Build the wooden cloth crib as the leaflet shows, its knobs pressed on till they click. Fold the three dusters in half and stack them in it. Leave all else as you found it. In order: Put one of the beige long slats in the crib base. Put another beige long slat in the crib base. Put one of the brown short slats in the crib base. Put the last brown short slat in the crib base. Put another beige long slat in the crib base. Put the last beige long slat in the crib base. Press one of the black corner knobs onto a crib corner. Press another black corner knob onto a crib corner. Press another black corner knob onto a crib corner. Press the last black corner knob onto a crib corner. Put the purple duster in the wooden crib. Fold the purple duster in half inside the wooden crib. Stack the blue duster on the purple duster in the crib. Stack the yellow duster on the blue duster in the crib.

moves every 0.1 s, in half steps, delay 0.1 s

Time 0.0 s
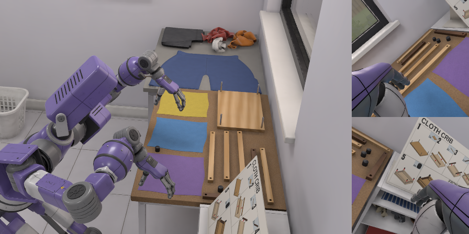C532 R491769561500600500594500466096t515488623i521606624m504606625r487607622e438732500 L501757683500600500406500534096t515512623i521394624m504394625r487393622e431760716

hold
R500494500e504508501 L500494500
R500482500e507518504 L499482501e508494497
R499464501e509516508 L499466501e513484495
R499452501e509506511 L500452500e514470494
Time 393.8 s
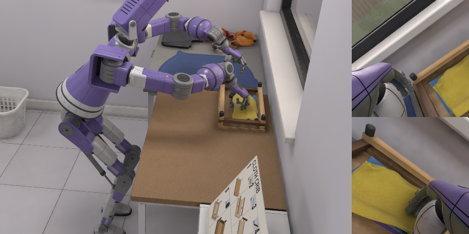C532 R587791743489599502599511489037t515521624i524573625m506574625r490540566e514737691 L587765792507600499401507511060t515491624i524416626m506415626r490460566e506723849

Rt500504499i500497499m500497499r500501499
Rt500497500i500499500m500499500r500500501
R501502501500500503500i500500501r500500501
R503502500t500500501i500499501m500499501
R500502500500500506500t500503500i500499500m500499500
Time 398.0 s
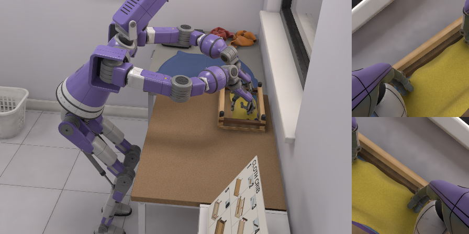C532 R590788728487599501599513489063t515508624i523586625m506586626r490540566e513735682 L595788772488599502401488511064t515493624i524414626m506414626r490460566e521731825

R503512500503500508500 L501514499500500508500e505498486
R501516501 L503516500500500508500
R500512500502500504500t500501500i500499500 L501510501500500506500t500498500i500502500m500502500
R499508501500500503500t500502500i500498500m500499500 L499506501t500495500
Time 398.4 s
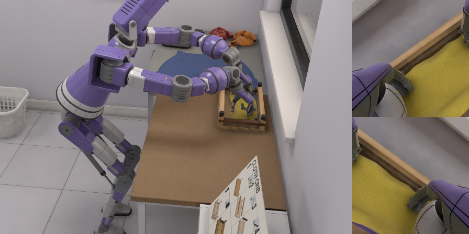C532 R590790728484599502598517489064t515507624i523586625m506586626r490540566e513736684 L595790771483599502402483511064t515493624i524414626m506414625r490460566e522731823

R497504500500500503500t500503500i500497500m500497500 L496504502500500503500t500497500m500502500
R496502502500500503500t500504500m500498499r500500499 L496504502502500504500t500497500
R494502500502500504500t500507500i500496500m500496499r500500497 L494504500t500494500i500504500m500504500r500500498
Rt500503500m500496500r500499500 L494504500502500504500t500498500m500504500r500500501
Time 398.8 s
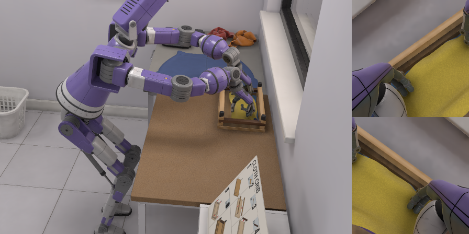C532 R589790728482598503598518489059t515511624i523584625m506584625r490540566e513736684 L594790772481598502402481511059t515489624i524415625m507415625r490460566e522731822

R497502500500500503500t500504500m500498500r500500501 Lt500496500i500502500m500503500r500499500
Rt500499500m500499501 Lt500501500i500502500m500502500r500500501
Rt500503500i500498500m500499500 L497502500
Rt500507499i500496500m500497500r500500497
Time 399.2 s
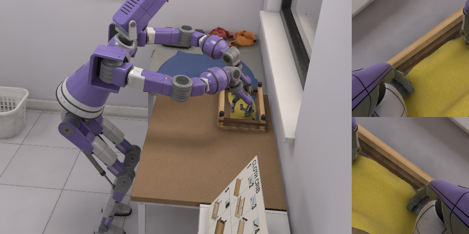C532 R589790728480598503597520489053t515514624i523581625m506582625r490540566e513736684 L594790772480598502403480511052t515486624i524419625m507418625r490459566e522731822

Lm500501500
Rt500504500m500497500 Lm500501500
Ri500498500r500500497
Rm500498500r500501498
hold
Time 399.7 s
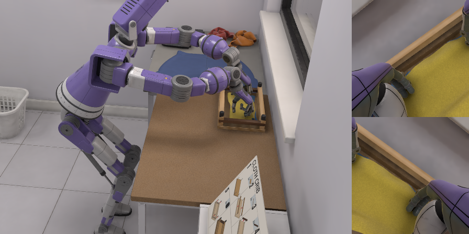C532 R589790728480598503597520489043t515520624i523577625m506578625r490540563e513736684 L593790772480598502403480511052t515487624i524419625m507419625r490460566e522731822

Rt500493500i500504500m500503500r500500504
Rm500504500
Rm500505500 Lm499501500
Rm500503501
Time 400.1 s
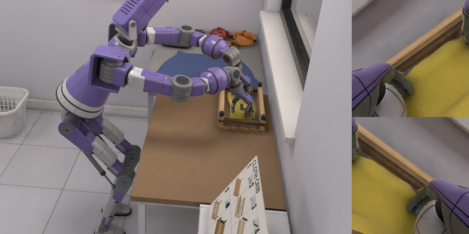C532 R589790728480598503597520489050t515515624i523580625m506580625r490540565e513736684 L593790772480598502403480511052t515487624i524419625m506419625r490460566e522731822

Rr500500501
Rm501502501
R499500499 Li499500500
R499496499e500490497 L500498500
R500490500499500499500 L500492500500500500500m501500501
R500480500498500496500m500501500 L499482501500500497500
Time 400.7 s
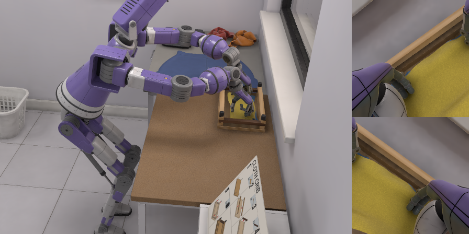C532 R588790728480598503597520489053t515513624i523581625m507582625r490540566e513736684 L593790772480598502403480511052t515487624i523419625m506420625r490460566e522731822

R499472501500500494500m499499500 L499472501498500493500i501500500m501500500
R500462500498500493500 L500462500498500490500
R497456500498500490500t500498500i500502500m500500499 L500456500498500490500t500502500i501499500m500498499
R496454496498500490500t500492500i500507500m500506499 L497454503498500490500t500507500i500493500m500492500
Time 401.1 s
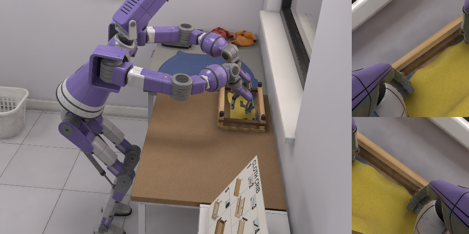C532 R589785728484599502598516489053t515513624i523581625m506582626r490540566e513733682 L593785772484599502402484511052t515487624i524419625m507420626r490460566e521729825

R493454493498500490500t500487500i500513500m500512500 L493456507498500490500t500513500i500487500m500487500
R487458490498500490500t500488500m500511500 L490458510500500489500t500512500i500488500m500488500
R483460486498500487500 L488458513498500487500
R480460483500500486500e485478455 L485460516498500487500
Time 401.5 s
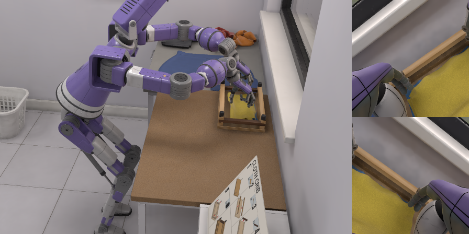C532 R587776727491600501599509489075t515502624i523592625m506592625r490540566e512729677 L592776773491600501401491511074t515498625i524408626m507408625r490460566e519726829

R478460482498500487500m500501500e485478458 L483460517498500487500e480480536
R478462482498500487500 L482462519498500487500
R481460482498500487500 L483460517498500487500
R483466483498500490500 L485466516500500489500
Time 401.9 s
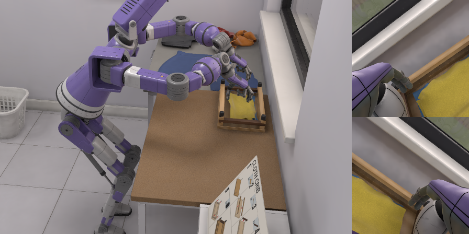C532 R584768723501600500599499489080t515499624i523594625m506594625r490540566e509726669 L590768776501600500401501511080t515501624i524406625m507406625r490460566e515722837

R483470486500500492500 L488470513498500490500
R487478488498498493500 L490476510498500493500
R491484492500498494500 L493482507500500494500
R496492496500500497500 L496490504
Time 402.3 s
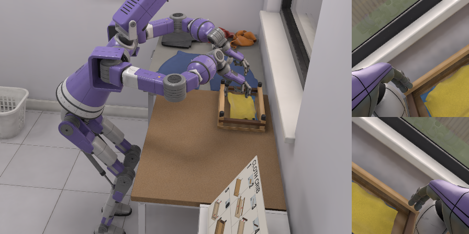C532 R580761720508600499599492489080t515499624i523594625m506594625r490540566e506724663 L587762779508600499401508511080t515501624i524406625m507406625r490460566e512721842

hold
hold
R493498502i500501500m500501500 L493500502t500502500i500498500m500498500
R483498500499500499500t500494500i500507500m500506500 L486498503499500499500t500507500i500492500m500493500
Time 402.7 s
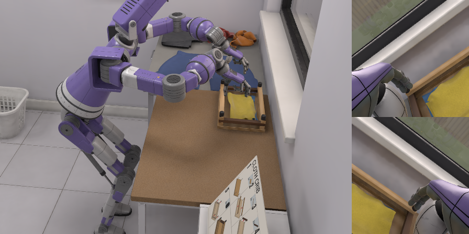C532 R580760720510600499599490489080t515499624i523594625m506594625r490540566e506724662 L587760780510600499401510511080t515501624i524406625m507406625r490460566e511720843

R473496499500500497500t500489499i500509500m500512500 L476496505t500511499i500489499m500488500
R466496498500500497500 L468496505500500497500
R457494495500500497500i500505499 L458494507500500497500
R448492497498500496500i500503499e484494476 L449494510500500494500
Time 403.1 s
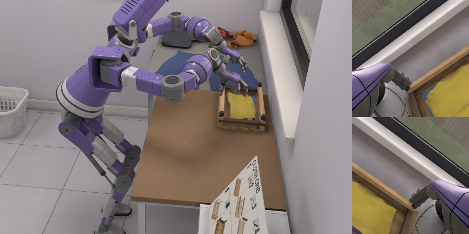C532 R575759720511599499599489489096t515489623i524603625m506605625r490540566e504724659 L582760780511599499401511511096t515510624i524395625m507395625r490460566e509721846

R439492497498500496500e480490472 L439492511500500494500e470494535
R431490497500500494500 L431490511500500494500e464492538
R426490496500500494500 L428488511500500494500
R425490497498500493500 L428490511498500496500
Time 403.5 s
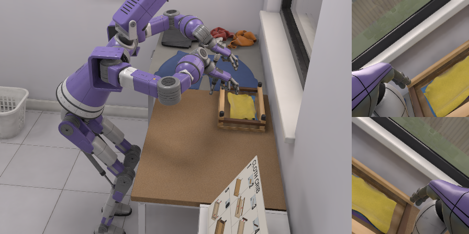C532 R563758719515599498598485489096t515488623i524606624m506606625r490540566e500723654 L571758782515599498402516511096t515512623i524395624m507394625r490460566e503720853

R428488497498500493500 L430490513497500494500
R429490496498500496500e481488479 L431490514500500494500
R433492497498500496500 L434492511500500494500
R443492498498500496500 L445492508
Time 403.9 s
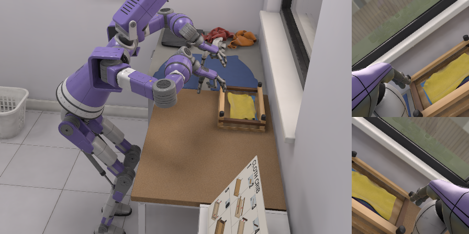C532 R548756718520598498597480489096t515488623i524606624m506606625r490540566e496722649 L556756785520598497403520511096t515512623i524395624m507394625r490460566e495720860

R452494498500500497500 L453494508500500497500
R460494498500500497500 L463494506500500497500
R472496498 L473496505
R479498499 L483498503
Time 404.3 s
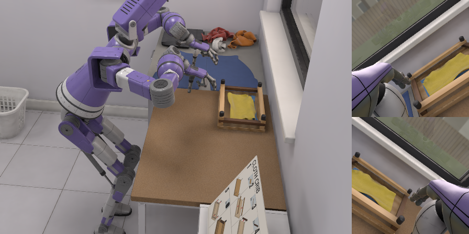C532 R538754718524597497597476489096t515488623i524606624m506606625r490540566e494721646 L546754786523597497403523511096t515512623i524395624m507394625r490460566e489720863

L490498502500500500500
hold
hold
hold
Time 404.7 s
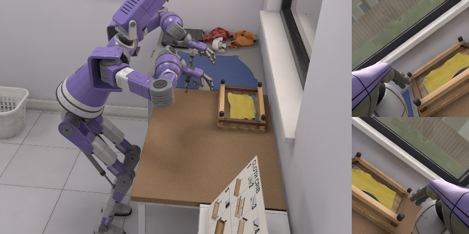C532 R535754717524597497597476489096t515488623i524606624m506606625r490540566e493721646 L544754787524597497403524511096t515512623i524395624m507394625r490460566e488720864

hold
hold
hold
hold
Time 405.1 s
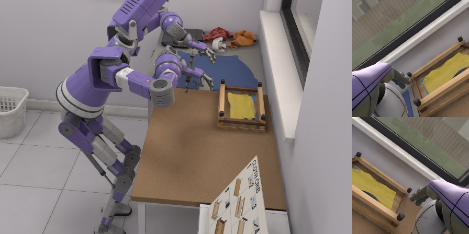C532 R535754718524597497597476489096t515488623i524606624m506606625r490540566e493721646 L544754787524597497403524511096t515512623i524395624m507394625r490460566e488720864

hold
hold
hold
hold
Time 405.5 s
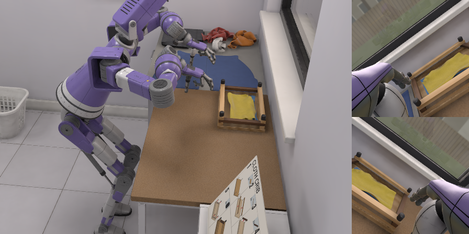C532 R536754718524597497597476489096t515488623i524606624m506606625r490540566e493721646 L544754787523597497403524511096t515512623i524395624m507394625r490460566e488720864

done
